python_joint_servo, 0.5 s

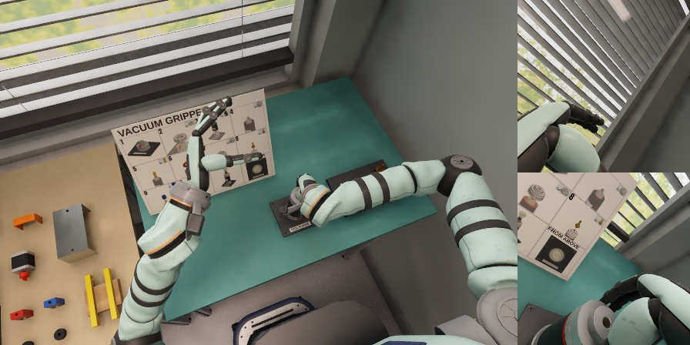R joints 65 44 -78 116 74 -116 148, 436 -122 152, 0 1 -100, 92 -39 -1, 53, tips 14 5 105, 18 70 105, 3 70 105. L joints 38 25 -10 129 49 -49 107, 447 45 540, 15 -98 12, -93 -18 -31, 81, tips 13 10 103, 18 -89 104, 3 -89 105. Torso joints 377. Base. Camera 182 134 953, 40 -19 -90, -35 -93 4
right.servo_j([1.133, 0.770, -1.360, 2.032, 1.294, -2.027, 2.588])
right.gripper.move(0.053)
right.move_thumb(0.014, 0.005, 0.105)
right.move_index(0.018, 0.070, 0.105)
right.move_middle(0.003, 0.070, 0.105)
left.servo_j([0.658, 0.434, -0.183, 2.248, 0.851, -0.852, 1.865])
left.gripper.move(0.081)
left.move_thumb(0.013, 0.010, 0.103)
left.move_index(0.018, -0.089, 0.104)
left.move_middle(0.003, -0.089, 0.105)
torso.move(0.377)
base.move(0.000, 0.000, 0.000)

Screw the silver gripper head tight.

right.servo_j([1.103, 1.029, -1.371, 2.068, 1.017, -1.069, 1.298])
right.gripper.move(0.060)
right.move_thumb(0.014, 0.003, 0.105)
right.move_index(0.018, 0.075, 0.105)
right.move_middle(0.003, 0.075, 0.105)
left.servo_j([0.661, 0.435, -0.182, 2.245, 0.853, -0.853, 1.865])
torso.move(0.376)
